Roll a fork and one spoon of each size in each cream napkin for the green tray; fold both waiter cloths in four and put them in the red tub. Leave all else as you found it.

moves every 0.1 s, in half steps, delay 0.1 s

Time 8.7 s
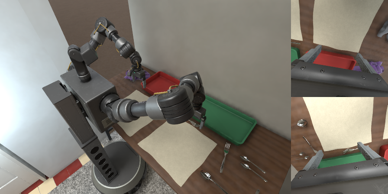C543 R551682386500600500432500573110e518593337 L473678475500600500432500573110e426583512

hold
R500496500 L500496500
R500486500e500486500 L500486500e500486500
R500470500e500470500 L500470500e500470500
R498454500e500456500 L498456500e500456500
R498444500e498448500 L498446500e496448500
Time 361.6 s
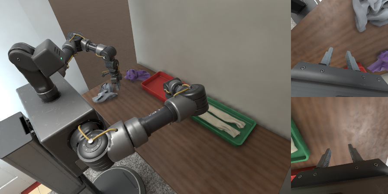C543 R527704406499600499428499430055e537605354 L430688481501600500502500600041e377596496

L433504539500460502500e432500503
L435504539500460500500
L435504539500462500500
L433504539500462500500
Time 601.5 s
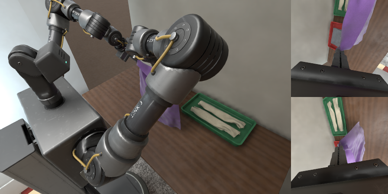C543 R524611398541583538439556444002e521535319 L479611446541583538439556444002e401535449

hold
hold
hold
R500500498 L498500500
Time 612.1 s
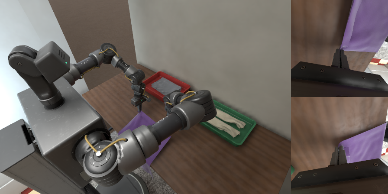C543 R522715390493600494427491432002e542608349 L472715444493599493427490432002e432608469

R547492543509500489500 L545492543509500489500
R545490543509500489500 L545490543509500489500
R545490543509500489500 L545490543509500489500
R543488541509500489500 L543488543509500491500
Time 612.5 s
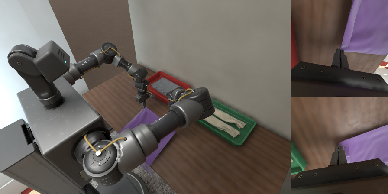C543 R531714398499600499427498431002e541607351 L480714452499600498427498432002e434607467

R543486539509500489500 L543486541509500491500
R541480537509500489500 L539480537511500489500
R537476533509500489500 L535474534511500489500
R530470530511500489500 L530468530511500489500
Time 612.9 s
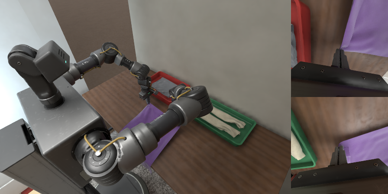C543 R539711406505600505427507432002e540606353 L488711460505600504427506432002e435606466

R526466526511500489500e500470498 L528466526509500489500
R526462524511500489500e500470498 L526464526509500489500
R528460524509500489500 L526462526511500489500
R526462524509500489500 L526462526511500489500
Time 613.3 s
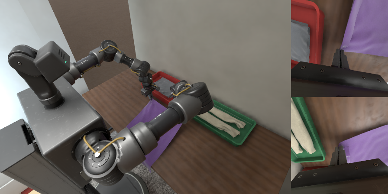C543 R544705411512599512428517432002e540601353 L494705465512599510428516432002e435602466

R528462526511500489500 L526462524511500489500
R524464522509500489500 L524462522509500489500
R521462518509500489500e507492487 L519462519509500489500e490486507
R517460515507500489500e509492487 L515460515507500491500e486488507
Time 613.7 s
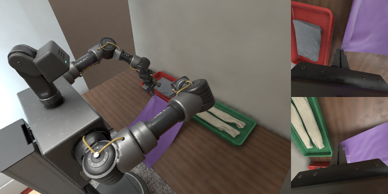C543 R549698416518597518430525434002e540597352 L499698470519597517429525434002e434598466

R513460511507500491500e507488487 L511460513507500491500
R511460511508500493500e503476490 L511460511508500493500
R511460509506500494500 L511462509508498493500
R509460509506500494500 L511460509506498494500
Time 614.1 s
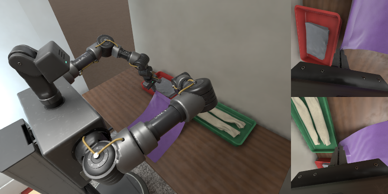C543 R552692418523595522431532435002e541595350 L501692472523595521431531435002e432595467

R509460509506500494500 L511460509506500494500
R509462507506500494500 L509462511506500494500
R511464507506500494500 L507464510506500494500
R508472505506500496500 L507472508506500496500
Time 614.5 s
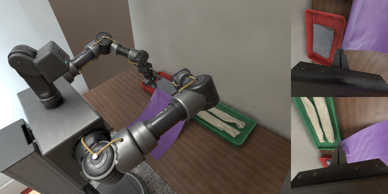C543 R554683420527593526433538436002e541590348 L503684474528593525433537436002e431590467

R504482504504500496500 L504480504
R502490502
L502494502
hold
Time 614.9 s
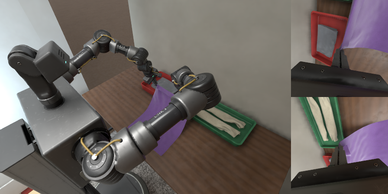C543 R555679421530591528434541437002e541588347 L504680475529592527433540437002e430588467

L500500500500500498500
L498500500
hold
hold
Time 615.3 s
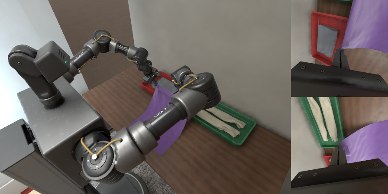C543 R555679421530591528434541437002e541588347 L504680475530591527434541437002e430588467

hold
hold
R498500494 L495500492
R491500489 L489500485502498500500
R482500479502500498500 L478500474
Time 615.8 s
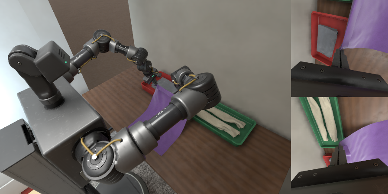C543 R554679421530591528434541437002e541588347 L504680474530591527434541437002e430588468

R476500470502498498500 L471500464502498498500
R471502462500496498500 L465500457502496498500
R469502460500496498500 L462502453502496498500
R469504462500496496500e505488486 L460504453500496498500
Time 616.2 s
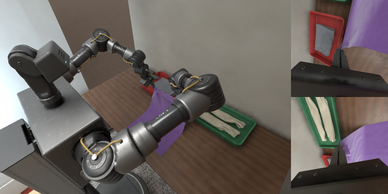C543 R550680415531591529435542436002e543587344 L498680468531591529436542436002e428587468

R469506460 L460506453500498498500
R467512462 L461510455500498498500
R465516461 L463516457500498500500
R465524463498498500500 L463524459498498502500
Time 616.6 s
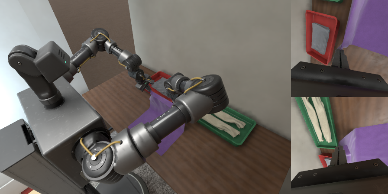C543 R544681408532590530437543436002e544586341 L491681459532590530437544435002e427586469

R465528463498500502500 L465530461
R465532463496500502500 L463534463498500504500
R463532463496500502500e502514502 L465532463498500504500
R465534465496500502500e500514506 L465532465496500502500
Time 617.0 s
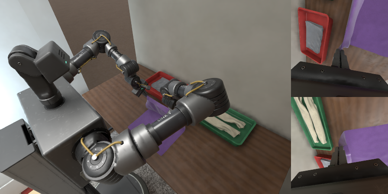C543 R537686401531591528437542435002e546588340 L484687452530591529437542435002e429589469

R465532466e500516506 L467532466496500502500
R470532470498500504500e500520506 L468534470
R470534470496500504500 L472534470498500504500
R474534472 L472534470496500504500
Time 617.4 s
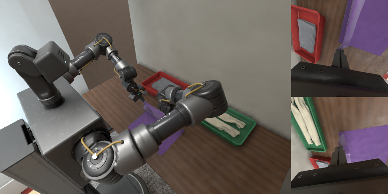C543 R531693395529592527436540434002e546592341 L478693446529592527436540434002e431593468

R474534470496500502500 L474532472e515518491
R474532472 L472532472498500502500
R472532472498498502500 L472532472498500502500
R472532472498500504500 L472532472496500504500
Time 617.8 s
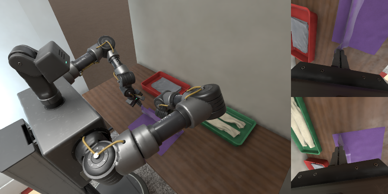C543 R526699390527593525435537434002e546596342 L473699440527593526435537433002e433596467

R472534472496500504500 L474532472
R474532474 L474532474
R474532476496500502500 L476532474498500502500
R478528476 L476530478
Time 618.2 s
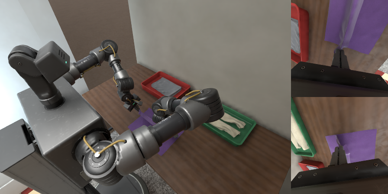C543 R521705385525594524434535433002e546601343 L468705435525594524435535433002e436602465

R480528477498500502500 L480528479496500502500
R482526479498500502500e505544490 L481526481
R483526483 L483526481498500502500
R483526483498500502500 L483526481498500502500
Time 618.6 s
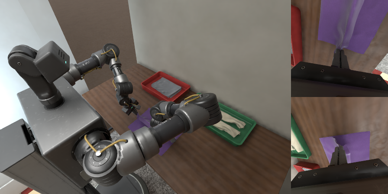C543 R517710381524594522434533432002e546607344 L465710432524594523435533432002e437607464

R485526483 L485526481
R483526483498500502500 L483526483498500502500
R483526483 L483526483
R481526483498500502500 L483526483498500502500
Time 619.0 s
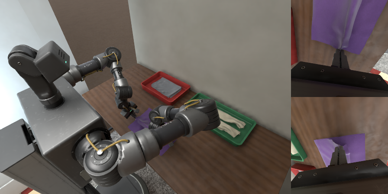C543 R514715378523595522434532432002e546614343 L461715428523595522434531432002e439612463

R483526481 L483526483498500502500
R483526483498500502500 L483526483
R485524483 L485522485498500502500
R489518487498500502500 L489518487
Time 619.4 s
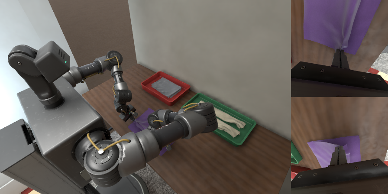C543 R511720374522595521433530432002e545619343 L458720425521595521434530431002e440617461

R491512491e501520492 L491512491
R496506496
L498502498
hold
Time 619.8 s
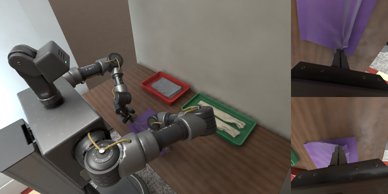C543 R510722373521596520433529432002e545622342 L457722424521596520434529431002e440620460

hold
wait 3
R500502498498498502500 L498502498498500502500
R498504494494498504500 L496504494494500504500e487510509
R495508488491500509500 L493508490491500509500e479516516
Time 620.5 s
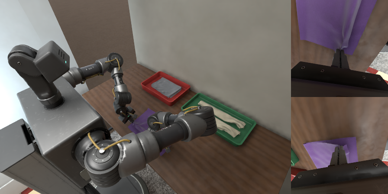C543 R510723373520596520433528431002e545622342 L457723423520596520433528431002e440620460

R493510486489500511500 L493510486489500511500e475522518
R493512484487500513500 L493512486487500513500
R493514484487498513500 L493514484487500513500
R495514488489498511500 L495514488489500511500
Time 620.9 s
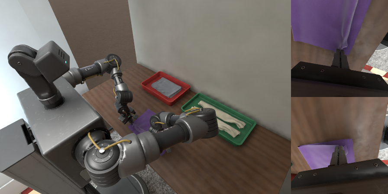C543 R508725370514598512432518429002e546623340 L456725421513598513432518429002e436624463

R495514492493500509500 L497516492491500509500
R500514498494500506500 L498516498
R500514500496500504500 L500514500494500504500
R502514502496500504500 L500512502
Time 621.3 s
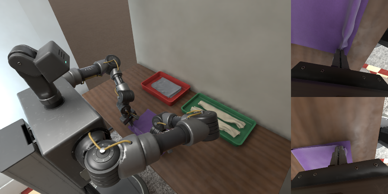C543 R508727369508599508431511428002e547624338 L455728420508599508431511429002e434626464

R500512500 L502512502
R502510500 L502510502498500502500
R500508500 L502508502
hold
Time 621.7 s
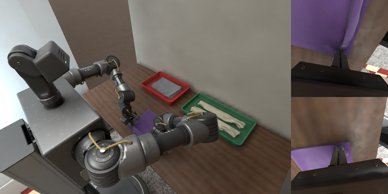C543 R508730369507600506431509428002e547626337 L455729420507600506431509429002e433627465

R500502502498500500500
L498502502
hold
hold
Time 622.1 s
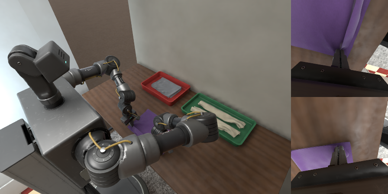C543 R508730369507600506431509428002e546626338 L455730420506600505431508428002e433627465

L500500500
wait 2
R500498498500500500510 L500500500500500500510
R500498498500500500507 L500500500500500500507
hold
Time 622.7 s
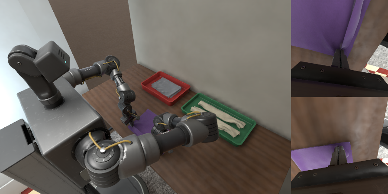C543 R508730369507600506431509428002e546626338 L455730420506600506431508428002e433627465

hold
hold
hold
R500500500500500500509 L500500500500500500509
hold
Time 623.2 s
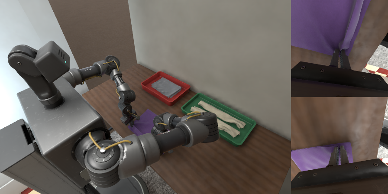C543 R508730369507600506431509428008e547626338 L455730420506600505431508428008e433627465

R500500500500500500517 L500500500500498500516
hold
R500498498 L498500498
R500494498 L498496498502500500500
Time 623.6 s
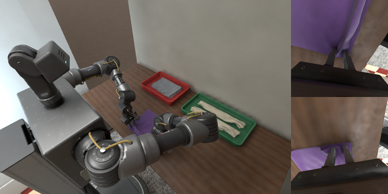C543 R508730369507600506431509428025e547626338 L455730420506600506431508428025e433627465

R500488498502500500503 L498490498502500500503
R500480500 L500480500
R500474500500500500503 L500474500500500500503
R500468502 L502468502
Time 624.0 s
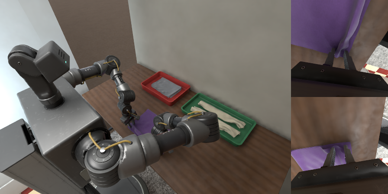C543 R508728369507600506431509428028e547625337 L455729420506600506431509428028e434626465

R500464504500500500503 L502464502500500500503
R502458504 L502458504
R504454504 L504454506
R506454506e506456502 L504452506
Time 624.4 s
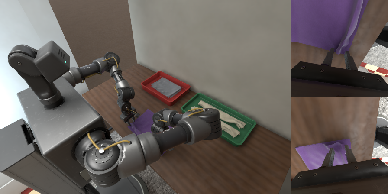C543 R508721369507600506431509428034e548620337 L456722421507600506431509428034e434621465

R504460506e502462504 L506458504
R502470504e502472502 L502470504
R500480502e502484500 L502482502
Re502490500
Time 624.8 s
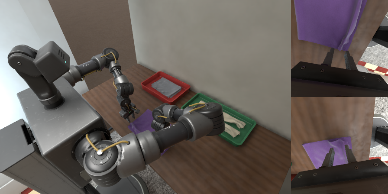C543 R509714370507600506431509428034e548613338 L456714421507600506431509428034e434614466

hold
hold
hold
R501500508500496500503 L502500498498496500504
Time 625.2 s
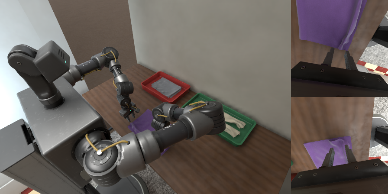C543 R509713370507600506431509428034e549612338 L457713421506600506431509428034e434613466

R503498518498490500506 L504498494498490500507
R507496534498480502500 L507496487498480500500
R510494547498472502507 L511494481498472500506
R510494555496466500500 L514494479498466500500
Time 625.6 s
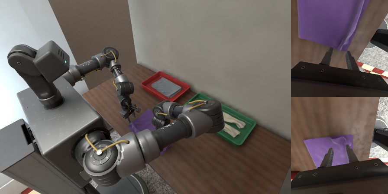C543 R510712374505600506437508422041e548611339 L458712420506600506438508422044e435613466

R510494557496462500500 L514494477496464500503
R510494559496462500500 L514494477496462498500
R510494559496462500504 L514492477496462498503
R511492561496462500500 L514492477498462500500e521496482
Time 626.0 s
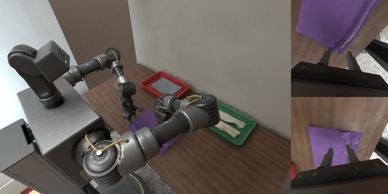C543 R512711385504600504458505410045e545609344 L460711416505600505458506410050e438614463

R512494559498462500500 L514492477498462500500e521494482
R510494557498462500500 L516494477498462500500e521498480
R508498556498462500500 L518496477496462498500e517498483
R504504552498462500500 L520500478496462500500e517506481
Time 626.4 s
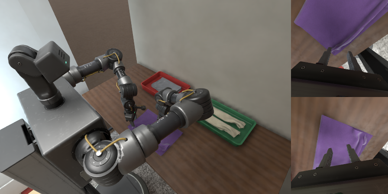C543 R514710396503600503481503402045e541608351 L463710411504600504481505402050e442613460

R501510546498462500500 L520504478498464500500
R497516542498462500500 L522508478498464500500
R495516540500462500500e471500536 L524508476498462498500
R495518538500462500500 L524508478498462498500
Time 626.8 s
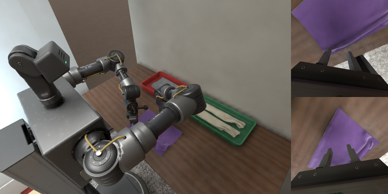C543 R514712405502600502506502400045e536608358 L467711407503600503506503400050e445615456

R495516540500462500500 L522508478498462498500
R495518540498462500500 L525508480498462500500
R495518540498464502500 L524508478498462500500e522496472
R497518538500464500500 L524510478500462500500e526490468
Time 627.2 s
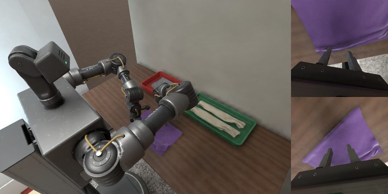C543 R514715412501600501528501404045e530609364 L471712404503600503527502404050e448618452

R497518538500462500500 L524510478500462498500e524494468
R495518538500462500500e466520529 L524510478500462498500e518506473
R495516540500462500500e468530526 L525508480498462498500
R495516540500464500500e470536522 L525508480498464500500
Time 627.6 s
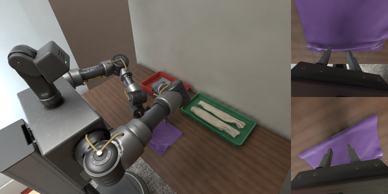C543 R513719420500600501553500415045e523611370 L476714399503600503553501415050e452617447

R497516536500466500500e468532524 L523506482498466500500
R496514528500472500500e471526520 L517506483498474500500
R497508518500480500500e481520511 L511504489500482498500
R499504510 L506502494500490498500
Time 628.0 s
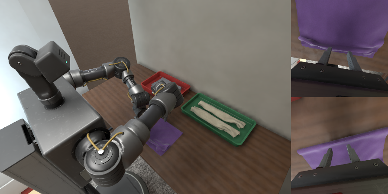C543 R512722426500600500568500427045e517617374 L480716396502600502568500426050e454619443

hold
hold
hold
R500504498
R500508498
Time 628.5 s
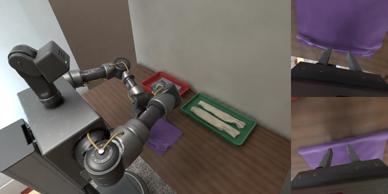C543 R512722427500600500571500430045e516619375 L481716395503600502571500430050e454620442

R500518496e500522498
R500524494e500530498
R500528494e498530498
R500526496e494524502
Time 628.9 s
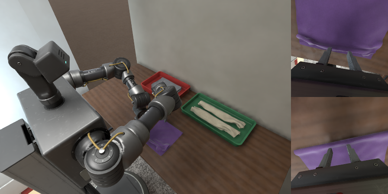C543 R512726426500600500571500430045e516622374 L481716396503600502571499430050e454620442

R500524498
R500518498
R500514498
R500510500
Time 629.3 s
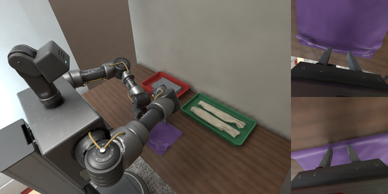C543 R512730426500600500571500430045e515626374 L481716396503600502571499430050e454620442

L500500500
hold
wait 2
R500502500
R500504500
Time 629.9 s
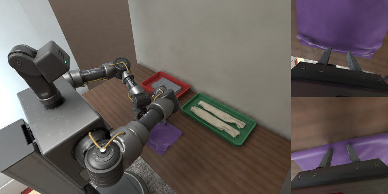C543 R512731426500600500571500430045e515627374 L481716396503600502571499430050e454620442

R500506500
R498506500
R498508500
hold
